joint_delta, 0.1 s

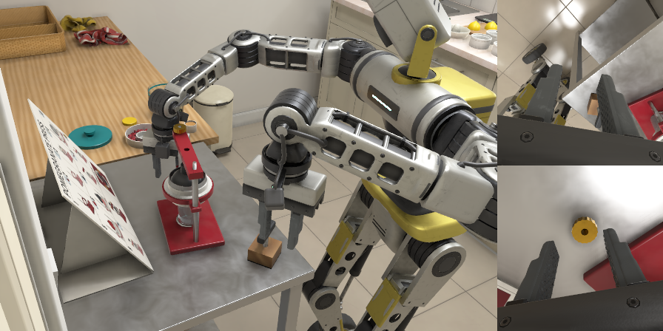R joints 89 40 -104 72 -87 76 -29, 538 -265 56, 0 -1 -100, -88 48 0, 46. L joints 114 51 -94 88 105 -105 -97, 465 281 293, 0 0 -100, 69 -72 0, 36. Torso joints 439. Base. Camera 719 794 803, -30 -77 -56, -94 33 4

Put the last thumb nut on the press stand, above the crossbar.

R494500499502497493505500
